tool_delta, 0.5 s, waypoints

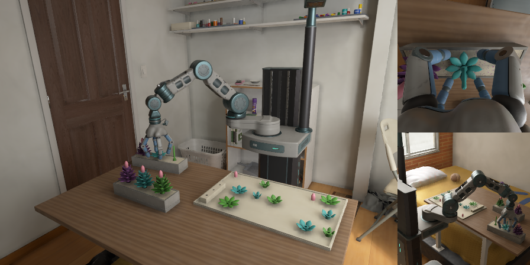R -233 523 1355, 1 100 0, 31 0 -95, 83, tips 0 -51 157, 51 0 157, 0 51 158, -51 0 157. Base. Camera 601, -1 30 95, 100 4 0

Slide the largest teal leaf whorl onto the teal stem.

R500500500500500500513t500493500i507500500m500507500r495500500 B500500500
